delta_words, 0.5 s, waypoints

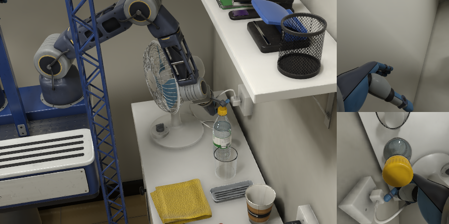R 147 1083 1446, 76 21 61, -30 95 5, 0, tips 8 51 100, 18 22 95, 5 43 58, -8 36 47. L -669 803 1725, 99 15 -3, -9 40 -91, 81, tips 13 10 103, 18 -89 104, 3 -89 105, -11 -90 102. Camera 1255, -3 61 79, 100 6 0

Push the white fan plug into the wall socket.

R right 11 away 2 open 1t509519489i502492493m500498500r500500500 L right 0
